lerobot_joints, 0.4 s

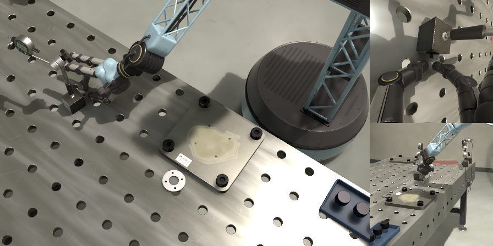R joints -67 71 4 63 -78 29 131, 529 892 39, 60 36 -71, 78 -10 61, 5, tips 0 -17 175, 30 118 162, 0 12 176, -30 119 162. Torso joints 562. Camera -181 1419 1298, 27 -42 -87, -81 -58 3
{"j1.pos": -67.3, "j2.pos": 70.8, "j3.pos": 3.5, "j4.pos": 63.4, "j5.pos": -77.7, "j6.pos": 28.5, "j7.pos": 131.5, "grip.pos": 3, "thumb_x.pos": 0.0, "thumb_y.pos": -16.9, "thumb_z.pos": 175.2, "index_x.pos": 30.3, "index_y.pos": 118.5, "index_z.pos": 162.4, "middle_x.pos": 0.0, "middle_y.pos": 11.7, "middle_z.pos": 176.5, "ring_x.pos": -30.3, "ring_y.pos": 118.6, "ring_z.pos": 162.3, "t1.pos": 562.0}

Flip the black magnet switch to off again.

{"j1.pos": -67.7, "j2.pos": 71.3, "j3.pos": 3.1, "j4.pos": 62.7, "j5.pos": -78.0, "j6.pos": 28.9, "j7.pos": 131.8, "grip.pos": 9, "thumb_x.pos": 0.0, "thumb_y.pos": -19.5, "thumb_z.pos": 175.8, "index_x.pos": 30.3, "index_y.pos": 121.6, "index_z.pos": 159.4, "middle_x.pos": 0.0, "middle_y.pos": 17.1, "middle_z.pos": 177.8, "ring_x.pos": -30.3, "ring_y.pos": 124.7, "ring_z.pos": 157.2, "t1.pos": 562.0}
